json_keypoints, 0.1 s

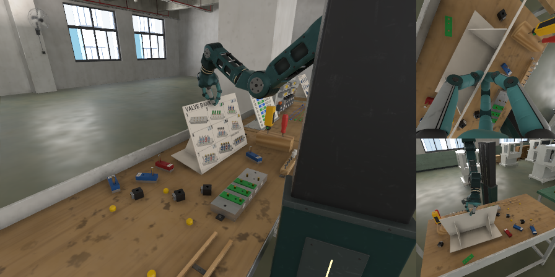R 365 483 272, 31 -18 -93, -24 -96 11, 0, tips 0 -12 153, 4 2 151, -6 4 152. Base. Camera -572 125 493, 85 36 -38, 39 -92 1
{"arm": {"points": [328.6, 504.6, 383.9, 367.8, 492.2, 270.7, 362.9, 472.9, 272.9], "thumb": [0.0, -12.1, 152.8], "index": [4.2, 2.4, 151.4], "middle": [-6.2, 3.6, 151.7]}, "base": [0.0, 0.0, 0.000]}

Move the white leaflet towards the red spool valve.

{"arm": {"points": [321.7, 476.1, 392.4, 364.1, 479.8, 278.0, 353.2, 436.3, 281.3], "thumb": [0.0, 14.1, 136.3], "index": [-22.6, -12.9, 128.2], "middle": [20.2, -12.1, 129.1]}, "base": [0.1, 0.0, 0.000]}
